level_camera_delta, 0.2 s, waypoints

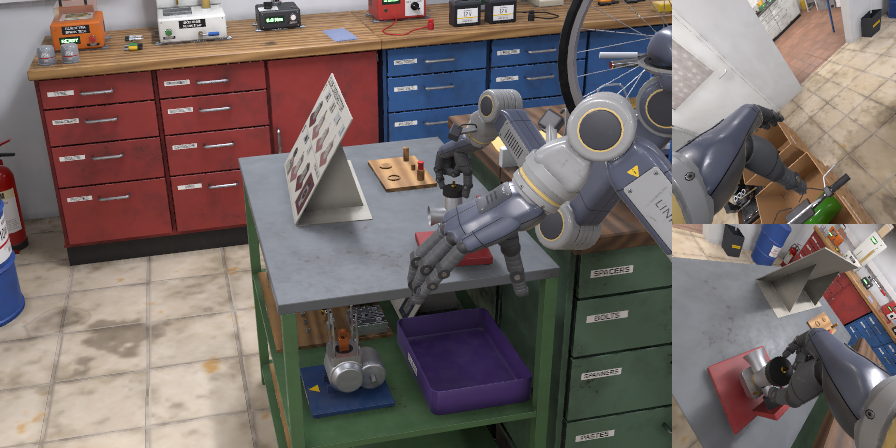R 226 740 1763, 1 100 0, -62 0 78, 35, tips 14 12 124, 15 81 125, 6 44 74, -10 40 66, -21 39 59. L 133 490 876, -6 100 7, 100 7 -3, 96, tips 15 12 123, 21 -106 124, 4 -106 125, -13 -107 122, -28 -104 102. Base. Camera 900, -2 42 91, 100 4 0

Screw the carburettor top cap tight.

R499501500500452501501t500500500m500500500r500500500l500500500 L500500500500500500500 B500500500
